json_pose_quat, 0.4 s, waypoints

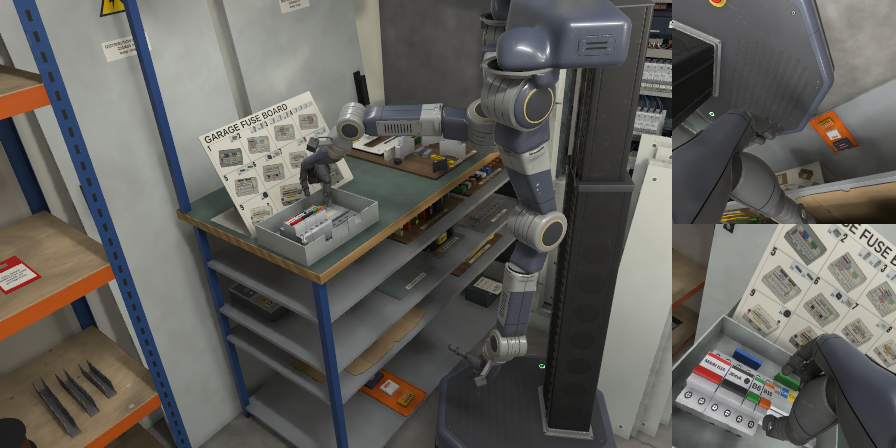R 545 15 978, 7 11 -99, 85 -53 1, 35, tips 14 12 124, 15 79 126, 7 45 64, -10 42 57, -22 41 52. L 171 93 513, 73 -58 -38, 49 6 87, 96, tips 15 12 123, 21 -106 124, 4 -106 125, -13 -107 122, -28 -104 102. Base. Camera 162 1231 1616, 23 -84 -50, -97 -21 -10
{"right": {"position": [0.545, 0.015, 0.978], "rotation": [0.029, -0.874, -0.482, -0.058], "gripper": 0.035, "thumb": [0.014, 0.012, 0.124], "index": [0.015, 0.079, 0.126], "middle": [0.007, 0.045, 0.064], "ring": [-0.010, 0.042, 0.057], "little": [-0.022, 0.041, 0.052]}, "left": {"position": [0.171, 0.093, 0.513], "rotation": [0.539, 0.670, 0.488, 0.149], "gripper": 0.096, "thumb": [0.015, 0.012, 0.123], "index": [0.021, -0.106, 0.124], "middle": [0.004, -0.106, 0.125], "ring": [-0.013, -0.107, 0.122], "little": [-0.028, -0.104, 0.102]}, "base": [0.000, 0.000, 0.000]}

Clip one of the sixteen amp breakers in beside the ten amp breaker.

{"right": {"position": [0.542, 0.008, 1.111], "rotation": [0.029, -0.871, -0.486, -0.057], "gripper": 0.038, "thumb": [0.014, 0.009, 0.124], "index": [0.015, 0.083, 0.125], "middle": [0.007, 0.043, 0.074], "ring": [-0.010, 0.040, 0.065], "little": [-0.022, 0.040, 0.059]}, "left": {"position": [0.171, 0.093, 0.512], "rotation": [0.538, 0.671, 0.488, 0.149]}}
